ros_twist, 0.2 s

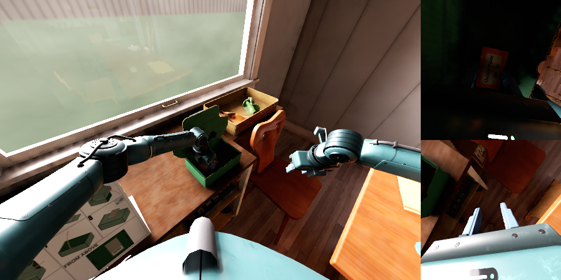R 416 -323 182, 37 -4 -93, -10 -99 0, 43. L 572 -16 40, 15 -19 -97, -79 -62 0, 51. Base. Camera 113 -4 614, 74 -3 -67, -4 -100 0

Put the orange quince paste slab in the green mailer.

right_twist: {linear: {x: 0.000, y: 0.000, z: 0.000}, angular: {x: 0.00, y: 0.00, z: 0.00}}
right_gripper: {position: 0.043}
left_twist: {linear: {x: 0.001, y: -0.001, z: -0.052}, angular: {x: 0.00, y: 0.00, z: 0.00}}
left_gripper: {position: 0.046}
cmd_vel: {linear: {x: 0.000, y: 0.000}, angular: {z: 0.00}}
